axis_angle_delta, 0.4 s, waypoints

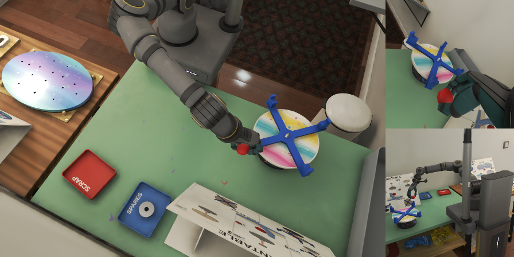R 404 368 151, 0 0 -100, -32 95 0, 28, tips 13 20 104, 18 61 105, 3 59 104. Base. Camera 759 361 851, -44 -18 -88, -42 91 3

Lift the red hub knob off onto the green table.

position: 1.3 -1.2 -10.3; rotation: -0.01 0.01 -1.00 17.0; gripper: 1.3; thumb: 0.2 2.4 -0.8; index: -0.1 -1.7 -0.5; middle: 0.0 -0.7 -0.2
base: 0.0 0.0 0.0
